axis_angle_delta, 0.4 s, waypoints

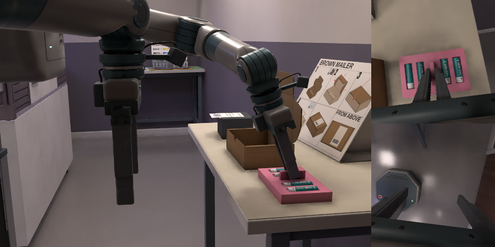R 322 -412 127, 0 0 -100, 0 -100 0, 128. L 678 -153 41, 34 1 -94, 4 -100 0, 11. Base. Camera 375 -1050 350, 6 98 -20, 100 -7 -2

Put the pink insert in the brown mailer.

right position: 0.0 0.0 0.0
left position: -0.6 1.3 4.4; gripper: 0.0
base: 0.0 0.0 0.0
